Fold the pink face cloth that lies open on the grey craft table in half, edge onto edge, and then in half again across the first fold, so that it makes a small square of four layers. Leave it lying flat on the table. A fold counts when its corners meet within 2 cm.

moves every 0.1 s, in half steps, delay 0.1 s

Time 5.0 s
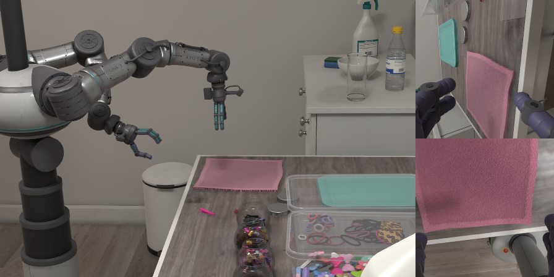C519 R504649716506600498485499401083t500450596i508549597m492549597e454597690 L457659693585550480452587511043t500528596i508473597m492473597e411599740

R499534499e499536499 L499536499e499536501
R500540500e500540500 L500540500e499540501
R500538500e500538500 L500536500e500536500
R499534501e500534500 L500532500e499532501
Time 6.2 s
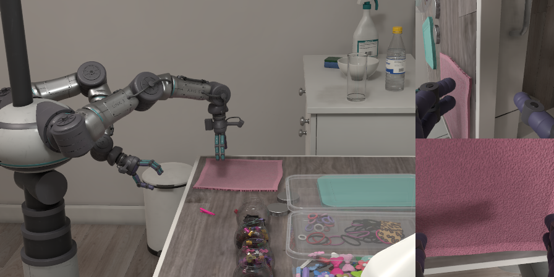C519 R504671716506600498485499401083t500450596i508549597m492549597e454619690 L457682693584550480451587511043t500528596i508473597m492473597e411622740

R500510500e499516499 L500510500e494512500
hold
hold
hold
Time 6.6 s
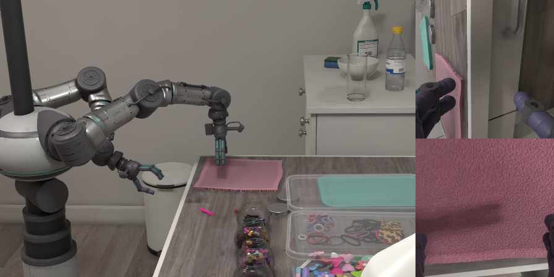C519 R504673716507600498485499401083t500450596i508549597m492549597e454622689 L457683693585550480452587511043t500528596i508473597m492473597e411623740

hold
R500504500
R503520500
R507538498500500497500
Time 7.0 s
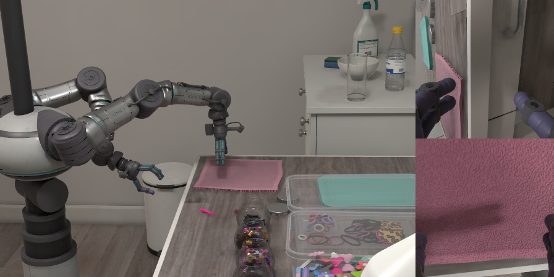C519 R505675716506600498485499401083t500450596i508549597m492549597e454623689 L457684693585550480452587511043t500528596i508473597m492473597e411624740

R508546497
R507544498500500497500
R506538500
R506532500
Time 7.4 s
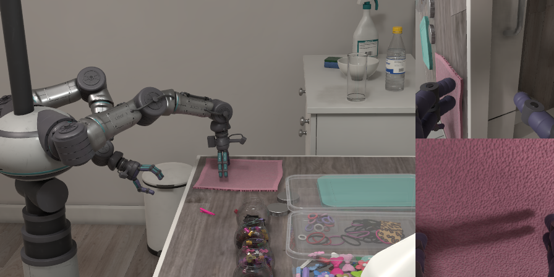C519 R506684716508600498485499401083t500450596i508549597m492549597e456628689 L457684693584550480452587511043t500528596i508473597m492473597e411624740

R506524500
R503516497
R494514489
R485514481500502500500
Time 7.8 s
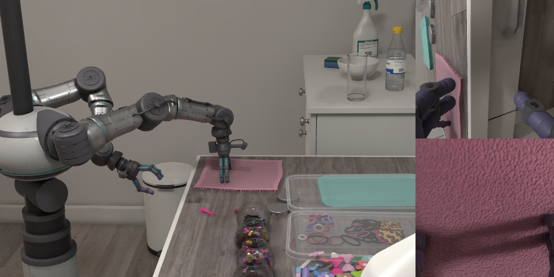C519 R507686715509600498485500401083t500449595i508549597m492550596e457631689 L457684693585550480452587511043t500528596i508473597m492473597e411624740

R473514467500506500500t500502501
R465514458499506501500m500499501
R461512454500506503500t500504502
R459512452501506501500e481450494
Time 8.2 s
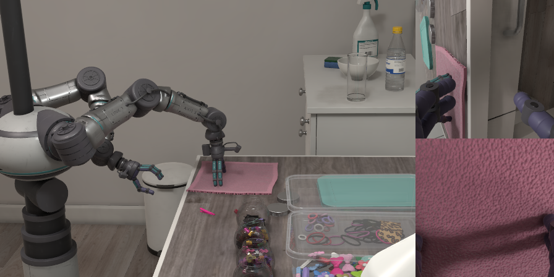C519 R500687708509600497481499402083t500447595i508548597m492550597e450619692 L457684693585550480452587511043t500528596i508473597m492473597e411624740

R464514456501506501500t500505502i500502499e491456486
R468514463501504501500t500505502e495466485
R473514470501504501500t500506502e497476489
R478514477e495484493
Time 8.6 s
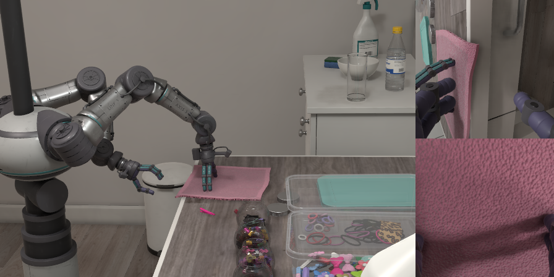C519 R495687701509600497478499402083t500448595i508549597m492550596e448612689 L457684693585550480452587511043t500528596i508473597m492473597e411624740

R487514485t500506503i500502500m500498501e501494496
Rt500506503e503500497
Rt500507503
hold
R497510497t500506502i500499500m500497501 L501502499
